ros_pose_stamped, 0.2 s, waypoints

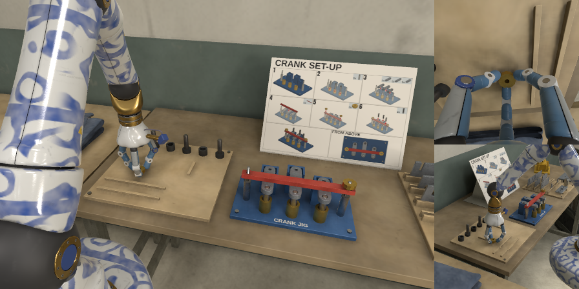R 499 108 19, 0 -1 -100, -80 60 0, 26, tips 0 -20 146, 19 11 146, -18 10 146. Base. Camera -106 -269 537, 81 20 -54, 24 -97 0
pose: {position: {x: 0.4986, y: 0.1075, z: 0.0188}, orientation: {x: 0.447, y: -0.895, z: 0.002, w: 0.002}}
gripper: {position: 0.0257}
thumb: {thumb_x: 0.0000, thumb_y: -0.0204, thumb_z: 0.1462}
index: {index_x: 0.0187, index_y: 0.0109, index_z: 0.1461}
middle: {middle_x: -0.0178, middle_y: 0.0102, middle_z: 0.1460}
base: {forward: 0.0000, left: 0.0000, turn_left: 0.000}

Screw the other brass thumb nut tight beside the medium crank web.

pose: {position: {x: 0.4986, y: 0.1077, z: 0.0183}, orientation: {x: 0.447, y: -0.895, z: 0.002, w: 0.002}}
gripper: {position: 0.0101}
thumb: {thumb_x: 0.0000, thumb_y: -0.0141, thumb_z: 0.1436}
index: {index_x: 0.0087, index_y: 0.0049, index_z: 0.1421}
middle: {middle_x: -0.0088, middle_y: 0.0052, middle_z: 0.1420}
base: {forward: 0.0000, left: 0.0002, turn_left: 0.000}
